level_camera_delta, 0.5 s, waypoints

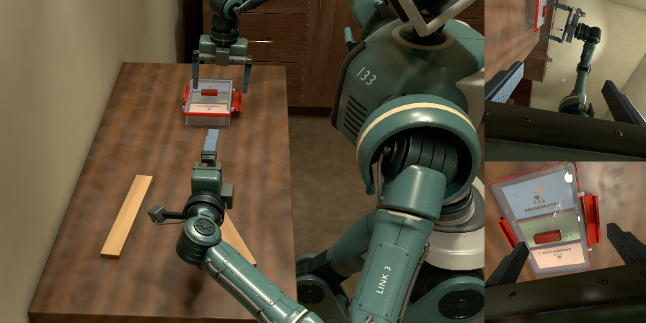R -42 776 1350, -7 100 -1, 100 7 -3, 110. L -43 699 934, 8 -1 100, -1 -100 -1, 110. Base. Camera 849, 1 60 80, 100 -1 0

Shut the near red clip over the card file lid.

R502510501501500502500 L500500500 B500500500
